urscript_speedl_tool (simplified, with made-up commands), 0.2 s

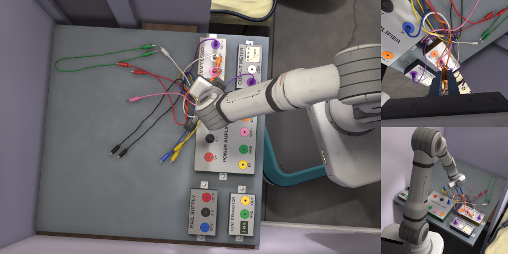R 47 1257 241, 0 89 46, -82 -26 50, 11. Base. Camera 1427, -1 100 10, 100 1 0

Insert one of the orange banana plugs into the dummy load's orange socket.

speedl(in_tool([0.041, -0.064, 0.107, 0.55, -0.75, -0.36]), a=5)
rq_move(255)
set_base([0.000, 0.000, 0.00])
